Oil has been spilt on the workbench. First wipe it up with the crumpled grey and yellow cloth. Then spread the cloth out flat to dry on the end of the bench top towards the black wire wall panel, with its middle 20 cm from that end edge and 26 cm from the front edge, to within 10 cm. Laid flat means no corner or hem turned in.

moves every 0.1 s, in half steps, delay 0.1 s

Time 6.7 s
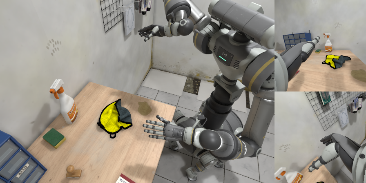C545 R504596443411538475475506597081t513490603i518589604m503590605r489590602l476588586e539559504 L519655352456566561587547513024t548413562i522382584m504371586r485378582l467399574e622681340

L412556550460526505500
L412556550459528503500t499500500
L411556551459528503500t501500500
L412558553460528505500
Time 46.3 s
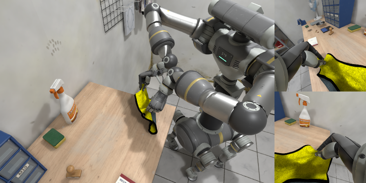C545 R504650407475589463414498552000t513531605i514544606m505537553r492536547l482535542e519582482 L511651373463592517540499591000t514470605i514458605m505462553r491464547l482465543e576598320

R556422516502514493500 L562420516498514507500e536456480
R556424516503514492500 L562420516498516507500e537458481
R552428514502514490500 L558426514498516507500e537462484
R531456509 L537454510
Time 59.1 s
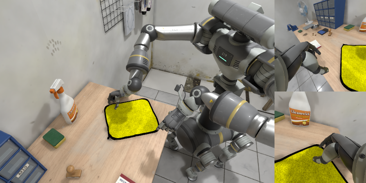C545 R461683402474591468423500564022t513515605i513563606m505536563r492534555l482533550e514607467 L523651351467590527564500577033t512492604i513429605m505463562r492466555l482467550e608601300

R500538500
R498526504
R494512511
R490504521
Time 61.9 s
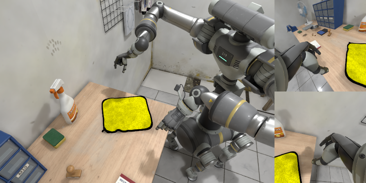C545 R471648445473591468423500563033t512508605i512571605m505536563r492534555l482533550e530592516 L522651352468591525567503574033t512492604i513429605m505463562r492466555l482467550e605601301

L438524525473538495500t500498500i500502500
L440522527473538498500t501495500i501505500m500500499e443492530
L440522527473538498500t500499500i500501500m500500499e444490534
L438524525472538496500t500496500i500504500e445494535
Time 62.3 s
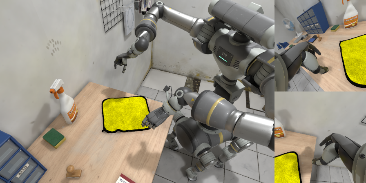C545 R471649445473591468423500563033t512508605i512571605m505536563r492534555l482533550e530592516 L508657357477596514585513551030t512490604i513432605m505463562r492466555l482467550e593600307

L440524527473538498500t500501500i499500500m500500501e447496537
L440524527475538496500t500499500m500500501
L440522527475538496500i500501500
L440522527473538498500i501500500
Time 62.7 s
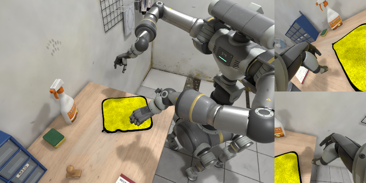C545 R471649445473591468423500563033t512508605i512571605m505536563r492534555l482533550e530592516 L495662362482598500596518521027t512488604i512434605m505463562r492466555l482467550e581599315

L443524527472538496500t500499500i500501500
L441524525472538496500
L440524527475538496500t500498500i500501500e453496558
L440526527475538496500t500496500i500504500m500500499
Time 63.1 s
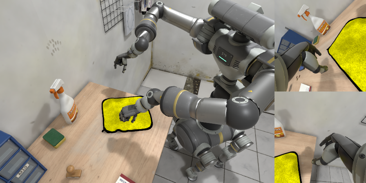C545 R471649445473591468423500563033t512508605i512571605m505536563r492534555l482533550e530592516 L482667368482597485598516489026t513487604i513434605m505463563r492466555l482467550e571599326

L443524527473538498500t500499500i500501500m500500499e457514560
L444526525473536498500t500496500i500504500e463534551
L446526524475534496500t500499500i500501500m500500501e469548549
L453530520477530497500i500501500m500500501e475552543
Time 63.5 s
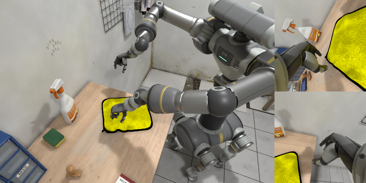C545 R471649445473591468423500563033t512508605i512571605m505536563r492534555l482533550e530592516 L470673373479593472591509460022t513485604i513437605m505463562r492466555l482467550e561602339

L463534516483524500500t500501500i500499500e482552539
L477544511489516500500
L486548505492510500500
L494554503
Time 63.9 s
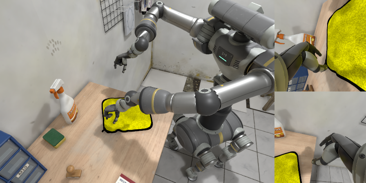C545 R471649445473591467423500563033t512508605i512571605m505536563r492534555l482533550e530592516 L461680377475590464583501444021t513484604i513437605m505463562r492466555l482467550e557612347

L499550501
L501532499
hold
hold
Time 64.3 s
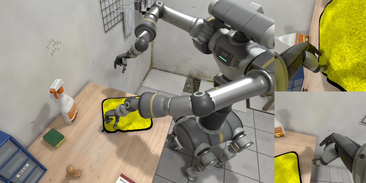C545 R471649445473591468423500563033t512508605i512571605m505536563r492534555l482533550e530592516 L461690377474589463581500442022t513484604i513437605m505463563r492466555l482467550e556619351

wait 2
L500502500
L500504500
hold
L500502500
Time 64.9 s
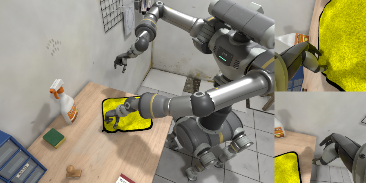C545 R471649445473591468423500563033t512508605i512571605m505536563r492534555l482533550e530592516 L461690377474589463582500442022t513484604i513437605m505463563r492466555l482467550e556620351

L500502500
L500504500t500498500i500501500
L500504500t500495500i500505500
L500504500
Lt501495500i500505500
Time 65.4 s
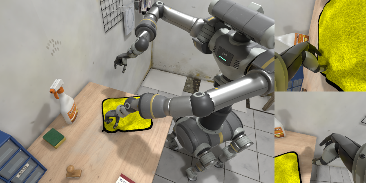C545 R471649445473591468423500563033t512508605i512571605m505536563r492534555l482533550e530592516 L461691377474589463582500442020t512483604i513438605m505463563r492466555l482467550e556620351

L500504500t501495500i500505500
Li500505500
L500506500t501495500i501506500
Lt501495500i501506500
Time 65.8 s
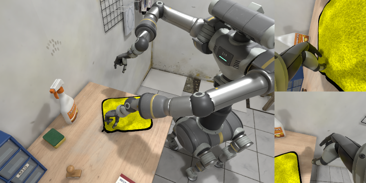C545 R471649445473591468423500563033t512508605i512571605m505536563r492534555l482533550e530592516 L461691377474589463581500442014t512479605i512442606m505463563r492466555l482467550e556620351

Lt501495500i501507500
Lt501495500i501507500
Lt501495500i501508500
L501506499t501495500i501509499
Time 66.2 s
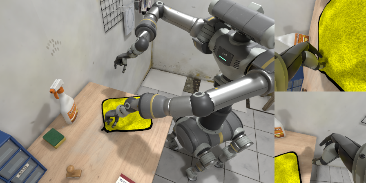C545 R471649445473591468423500563033t512508605i512571605m505536563r492534555l482533550e530592516 L460691377473589463581500442007t512475605i513446606m505463563r492466555l482467550e556620351

Lt501494500i501510499
Lt501494499i502510498
L500504497t501494499i502509498
Lt501493500i502509498
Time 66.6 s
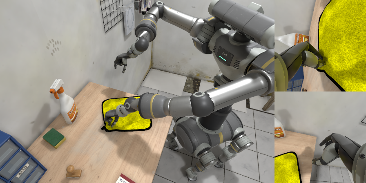C545 R471649445473591468423500563033t512508605i512571605m505536563r492534555l482533550e530592516 L460691377473589463581500442000t512470605i513452607m505463563r492466555l482467550e556620351

L501506499i500503499
Lt500495499i500504499
Lt502481492i503519492m500500499r500500499l501500499
L500504497t505468483i507531482m500500497r500500498l501500498
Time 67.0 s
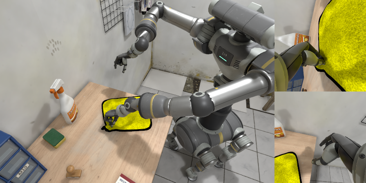C545 R471649445473591468423500563033t512508605i512571605m505536563r492534555l482533550e530592516 L460691377473589463581500442000t512468606i514455606m505463563r492466555l482467550e556620351

Lt507460474i509539471
L501504499t508466477i508534473m500500497r500500497l501500498
Lt510474482i506523480m500500497l501500498
Lt508481488i502508493m500500498r500500498
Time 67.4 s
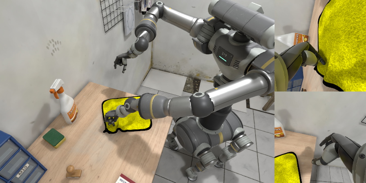C545 R471649445473591468423500563033t512508605i512571605m505536563r492534555l482533550e530592516 L461691377474589463582500442000t509449597i519481592m505462559r492466553l483467548e556620351

Lm500500498r500500498l500500498
L499496499i502509492m500500498r500500498l500500498
L495478494t505501502i498492506m500501499
L490458487t504501502m500502500r500499499l500499499
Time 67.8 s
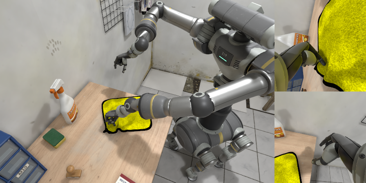C545 R471649445473591467423500563033t512508605i512571605m505536563r492534555l482533550e530592516 L461691377474589463581500442000t509448597i518480594m505459558r492467551l483467546e556620351

L486452480t504502502i498492505m500502499r500499499l500499499
L482460473t504509504i499488506m500500498r500499498l500499498
L475466465t503513505i499483508m500502499r500499500l500499500
L473474462t503513504m500503501r500500503l500500503
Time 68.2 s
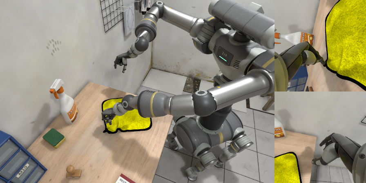C545 R471649445473591467423500563033t512508605i512571605m505536563r492534555l482533550e530592516 L458682373474589463581500442000t508451599i515473599m505459559r492466549l482466544e557616350

L482486475m500504502r500500505l500501504
Li500494502l500501504
Lt504504502i501495502r500500503
Lt504503501r500500501
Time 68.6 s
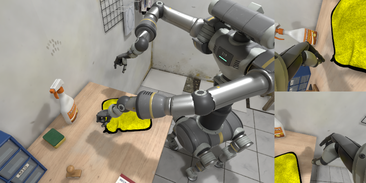C545 R471649445473591468423500563033t512508605i512571605m505536563r492534555l482533550e530592516 L454678367474589463581500442000t507459601i516464603m505463560r492466553l482467547e556617351

hold
Lt503503501
hold
Lt503502501i501496501r500500499
Lm500500499l500500499
Lt502502501
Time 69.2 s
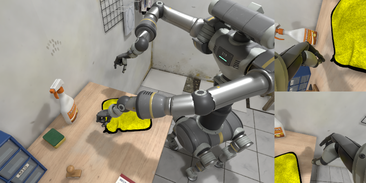C545 R471649445473591468423500563033t512508605i512571605m505536563r492534555l482533550e530592516 L454678368474589463581500442000t508459601i517464603m505463560r492466554l482467549e556617351

L503500503500506500500t502503501i501495502
L507502507501514499500t502507501i501492503m500500501r500500501l501500501
L511504509501518499500t501512502i500489504m500500502r500500502
L511504509501520499500t502514502i500486504m500500503l500500501
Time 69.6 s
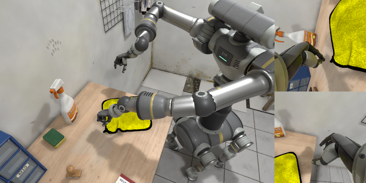C545 R471649445473591468423500563033t512508605i512571605m505536563r492534555l482533550e530592516 L455679369472589465578500437000t508461601i518461604m505463560r492466553l482467548e557618350

L511504512501522499500t501510502i498491502l500500501
L511504509501520499500t501508501i498492500l500500501
L512504510501520499500t501503501i498497500
L511504512501520499500t501504500i498495499
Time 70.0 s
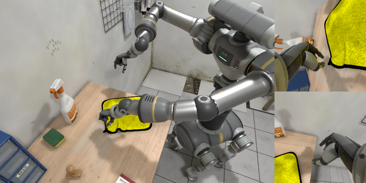C545 R471649445473591468423500563033t512508605i512571605m505536563r492534555l482533550e530592516 L457679371468590470567500426005t510474603i516448607m505463562r492466555l482467549e558620347

L510504510500520500500t501501500i498498499
L511504509500520500500t501504501i498496499
L512504510501522499500t501502501i499498500
L511504512501522499500t501505501i499495500e503508497
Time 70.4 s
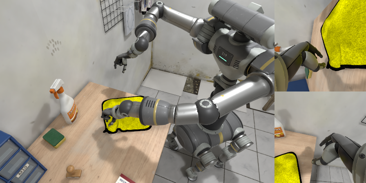C545 R471649445473591468423500563033t512508605i512571605m505536563r492534555l482533550e530592516 L460680373464590476555500416011t511477604i514445606m505463563r492466555l482467550e559623345

L510506510501520499500t502502501i499497500
L508508509501518499500t501505500i499494499
L510516507501514499500t501501500i500499499
L507524507500510500500t500504500i500496500
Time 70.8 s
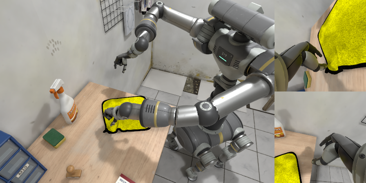C545 R471649445473591468423500563033t512508605i512571605m505536563r492534555l482533550e530592516 L462682376461591482542500409017t512481605i513440605m505463563r492466555l482467550e560625344

L504534504500508500500
L501542501
L500536500
hold
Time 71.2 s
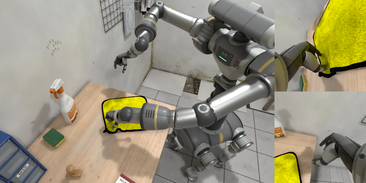C545 R471649445473591468423500563033t512508605i512571605m505536563r492534555l482533550e530592516 L462689377461591484538500407021t512484605i513437606m505463563r492466555l482467550e560630347

hold
hold
hold
L500504500
L500506500
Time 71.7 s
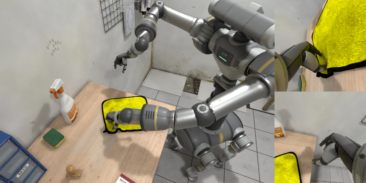C545 R471649445473591468423500563033t512508605i512571605m505536563r492534555l482533550e530592516 L462690377461591484538500407021t512484605i513437606m505463563r492466555l482467550e560631348

hold
L500506500
Lt501501500
L500506500
Li499499500
L500508500
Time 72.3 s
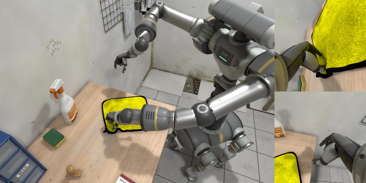C545 R471649445473591468423500563033t512508605i512571605m505536563r492534555l482533550e530592516 L462691377461591484538500407022t512485604i512438605m505463563r492466555l482467550e560632348

hold
Lt502500500
Lt501496500i500504500
Lt501495500i500506500
hold
L500506497t502495500i501507500
Lt502495500i501507500
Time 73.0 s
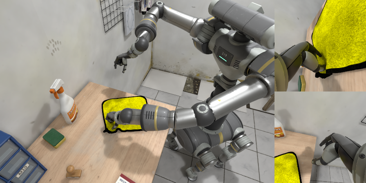C545 R471649445473591468423500563033t512508605i512571605m505536563r492534555l482533550e530592516 L462691377460590484538500407018t511482604i512440606m505463562r492466555l482467550e560632348

Li501508500
Lt501495500i501509499
Lt501495500i501509499
Lt501495500i501510499
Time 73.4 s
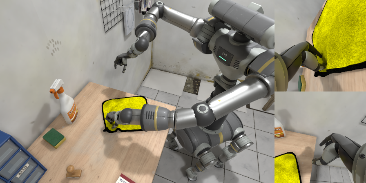C545 R471649445473591468423500563033t512508605i512571605m505536563r492534555l482533550e530592516 L462691377460590484538501407011t512478605i512445606m505463562r492466555l482467550e560632348

Lt501495500
Lt501495500i501508499
Lt501495500i501509499
Lt501494500i501506499
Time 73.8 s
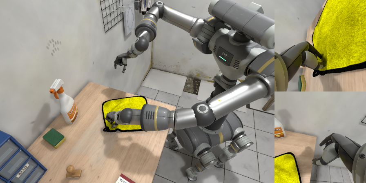C545 R471649445473591467423500563033t512508605i512571605m505536563r492534555l482533550e530592516 L462691377460590484538501407004t512474605i513450606m505463563r492466555l482467550e560632348

Lt501494500i501503499
Lt501493500
Lt501492499i500500499
Lt501492499i500500499
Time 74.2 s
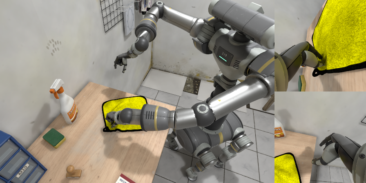C545 R471649445473591467423500563033t512508605i512571605m505536563r492534555l482533550e530592516 L462691377460590484538501407000t511471606i514454606m505463563r492466555l482467550e560632348

Lt503481493i503519492m500500499
Lt505468484i507533482m500500497r500500497l500500498
Lt508459474i510541471
L501508499i509541471m500500497
Lm500500497r500500498l501500498
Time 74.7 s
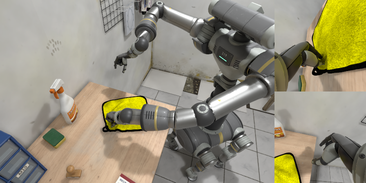C545 R471649445473591467423500563033t512508605i512571605m505536563r492534555l482533550e530592516 L462691377460590484538501407000t511468605i514455606m505463560r492466553l482467548e560632348

Lr500500498
Lm500500497r500500498l501499498
Lr500500498l500500498
L500492500m500500498r499500498
L501478499m501500498r499500498l500500498
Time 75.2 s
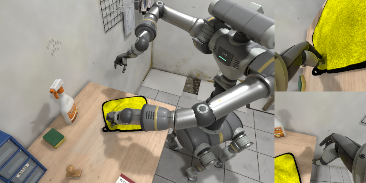C545 R471649445473591468423500563033t512508605i512571605m505536563r492534555l482533550e530592516 L462691377460591484538500407000t511467605i514455606m505463556r492466550l483466545e560632348

L500464497m501500498
L500458494m500500498r500499498
L496456493m500499498l500499499
L493458490
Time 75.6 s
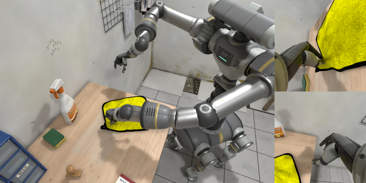C545 R471649445473591467423500563033t512508605i512571605m505536563r492534555l482533550e530592516 L462683376461591484538500407000t511467605i514455606m506463554r492466548l482466544e560628345

L493468490r500499499
L497486494
Lr500499500
hold
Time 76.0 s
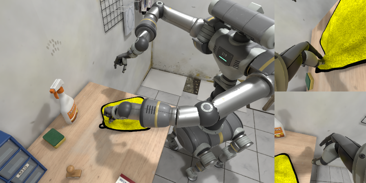C545 R471649445473591468423500563033t512508605i512571605m505536563r492534555l482533550e530592516 L461678375461591484538500407000t511467605i514455606m506462553r492464547l482465543e560625344

hold
L500500500
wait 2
L481506488
L467512476
L472522479
L486526485
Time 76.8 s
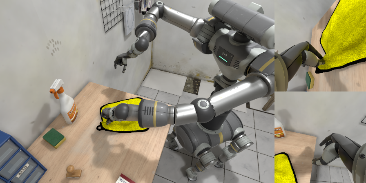C545 R471649445473591468423500563033t512508605i512571605m505536563r492534555l482533550e530592516 L458679372461591484538500407000t511467605i514454606m506462553r492464547l482465543e557626351

L500528492
L511530495
L517530498
L520526501
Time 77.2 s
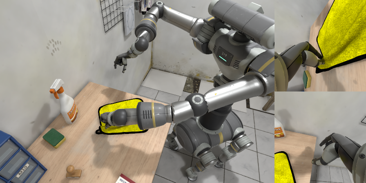C545 R471649445473591467423500563033t512508605i512571605m505536563r492534555l482533550e530592516 L457685370461591484538500407000t511467605i514454606m506462553r492464547l482465543e556629356

L521526502
L521526502t507462476
L514516500e509502480
Le502496493
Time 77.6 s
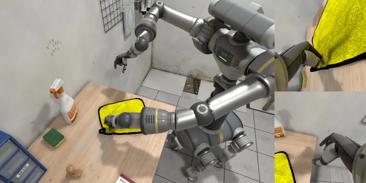C545 R471649445473591467423500563033t512508605i512571605m505536563r492534555l482533550e530592516 L461690370461591484538500407000t511467605i514454606m506462553r492464547l482465543e560633349

hold
hold
hold
hold
hold
